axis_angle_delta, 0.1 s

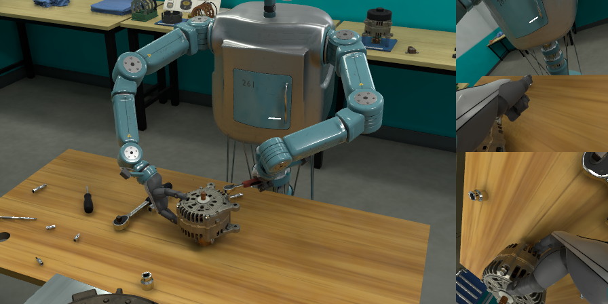R 576 -72 95, 12 99 -2, 2 -2 -100, 80, tips 26 0 125, 20 96 127, 3 95 126. L 455 134 104, -6 15 -99, 65 76 7, 0, tips 55 -100 78, 24 -42 56, 5 -41 54. Base. Camera 1671 512 958, -81 -33 -48, -38 93 -1

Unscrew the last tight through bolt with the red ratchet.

right position: 0.1 -0.2 -0.1; rotation: 1.00 -0.06 -0.01 0.4; gripper: 6.6; thumb: -0.2 5.3 -0.9; index: 0.0 -3.1 0.1; middle: 0.1 -1.9 -0.2
left position: -0.1 -0.1 -0.1; rotation: -0.08 0.24 -0.97 4.6; thumb: 0.0 0.0 0.0; index: 0.0 -0.5 -0.1; middle: 0.0 -0.5 -0.1
base: 0.0 0.0 0.0
